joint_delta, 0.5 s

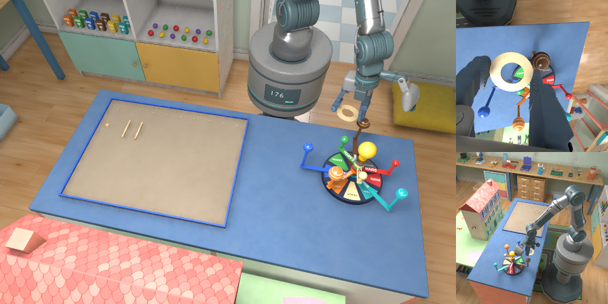R joints -32 12 125 10 36 44, 391 256 188, 6 15 -99, 34 93 17, 70. Torso joints 120. Base. Camera 1154 13 1009, -54 -14 -83, -22 97 -1

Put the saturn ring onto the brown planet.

R435539451499492566494 B500500500
